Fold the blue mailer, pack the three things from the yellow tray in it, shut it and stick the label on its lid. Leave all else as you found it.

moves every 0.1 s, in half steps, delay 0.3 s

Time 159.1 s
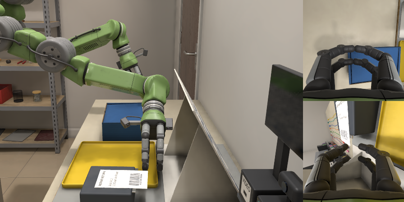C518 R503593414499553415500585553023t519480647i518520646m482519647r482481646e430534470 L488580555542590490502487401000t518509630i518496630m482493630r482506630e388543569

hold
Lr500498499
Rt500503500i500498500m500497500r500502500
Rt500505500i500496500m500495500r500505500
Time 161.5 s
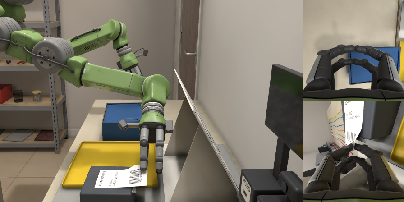C518 R502590405499553415500585553000t519496646i518506646m482505646r482495646e428535466 L489580554542590490502488401000t518509630i518496630m482493630r482506630e388543569

R484444513
R488464507
hold
hold
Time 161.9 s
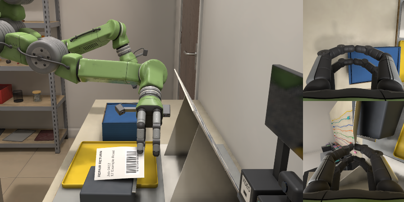C518 R500579407499553415500585553000t519496646i518507646m482505646r482495646e424535468 L488580555542590490502488401000t518509630i518496630m482493630r482506630e388543569

hold
Lr500498499
hold
hold
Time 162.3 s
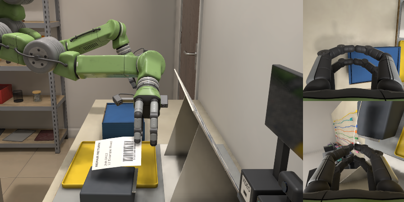C518 R498575408499553415501585553000t519496646i518507646m482505646r482495646e422535468 L488580555542590490502488401000t518509630i518496630m482493630r482506630e388543569

hold
hold
hold
R478494545500482500500e449544519
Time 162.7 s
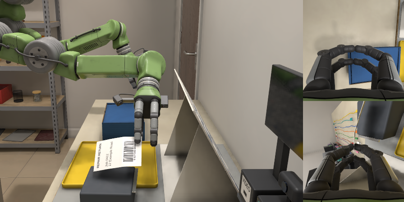C518 R498575408499553415501585553000t519496646i518507646m482505646r482495646e422535468 L488580555542590490502488401000t518509630i518496630m482493630r482506630e388543569

R455486587500464500500e393572535
R439482604500456500500e374564535
R440478606498456499500 Lt500498499
R443484606498456499500
